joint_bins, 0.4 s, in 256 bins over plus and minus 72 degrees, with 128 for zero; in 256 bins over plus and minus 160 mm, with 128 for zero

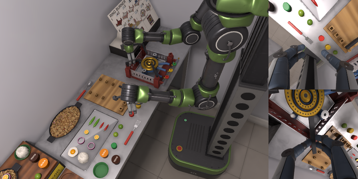R joints -23 17 86 -30 -96 -106, 549 -53 988, -10 14 -99, -55 82 17, 5, tips 0 -11 144, 12 11 146, -12 11 146. L joints 21 -5 116 41 -101 108, 431 282 1012, 0 0 -100, 47 -88 0, 43, tips 0 31 145, 12 -30 147, -12 -30 147. Torso joints 786. Base. Camera 134 847 2011, 26 -54 -80, -95 -31 -9

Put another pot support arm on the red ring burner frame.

128 130 121 129 131 127 0 128 128 128 128 128 128 128 128 128 128 128 128 128 128 128 87 128 128 128 128 128 128 128 128 128 128 128 128 128
